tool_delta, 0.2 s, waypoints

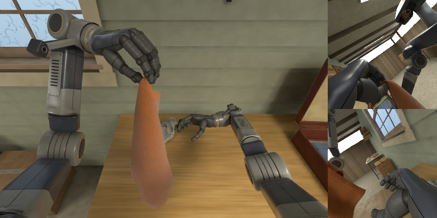R 96 497 425, -65 29 -70, -75 -16 64, 57, tips 15 11 124, 21 83 126, 4 83 125, -13 84 121, -27 85 110. L -36 155 272, 62 70 -36, -61 71 35, 0, tips 20 -46 121, 20 -62 126, 4 -54 123, -12 -53 122, -27 -55 109. Base. Head 0 40. Camera 1527, 0 65 76, 100 0 0

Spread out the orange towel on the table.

R501504504507490494499t500500500i500500500m500500500r500500500 L500500500t498481491i500519493m500504498r500500500l500500500 B500500500
